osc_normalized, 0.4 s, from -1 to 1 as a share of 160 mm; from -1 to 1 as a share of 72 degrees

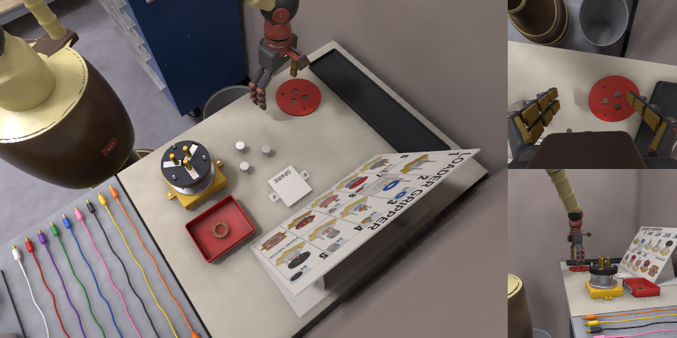R 612 336 54, 0 -1 -100, 28 96 -1, 132. Base. Camera 851 -189 784, -23 35 -91, 89 45 -5

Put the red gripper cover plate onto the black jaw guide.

[0.055, 0.256, -0.135, 0.003, 0.001, 0.017, -1.00, 0.000, 0.000, 0.000]
